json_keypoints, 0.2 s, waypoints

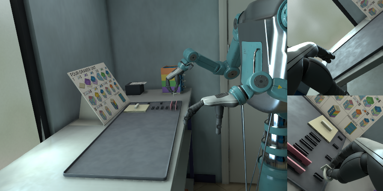R 434 -318 878, 0 0 -100, 98 -18 0, 0, tips 15 41 124, 21 54 125, 5 54 125. L 388 243 883, 42 0 -91, -91 0 -42, 96, tips 15 12 123, 21 -106 124, 4 -106 125. Base. Camera 532 989 1184, 6 -97 -23, -99 -3 -9
{"right": {"points": [434.2, -318.7, 998.4, 424.5, -316.7, 878.4, 444.1, -320.3, 878.4], "thumb": [15.3, 41.2, 123.8], "index": [20.7, 53.7, 125.1], "middle": [4.8, 54.1, 125.1]}, "left": {"points": [337.4, 242.6, 991.5, 335.3, 243.1, 858.3, 440.5, 243.1, 907.1], "thumb": [15.2, 12.0, 123.1], "index": [21.2, -105.7, 124.2], "middle": [4.1, -106.2, 125.3]}, "base": [0.0, 0.0, 0.000]}

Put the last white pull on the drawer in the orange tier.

{"right": {"points": [431.5, -324.1, 1001.8, 421.8, -322.1, 881.8, 441.5, -325.8, 881.8], "thumb": [17.1, 57.8, 116.8], "index": [20.0, 42.3, 120.4], "middle": [4.9, 47.5, 121.9]}, "base": [0.0, 0.2, 0.000]}
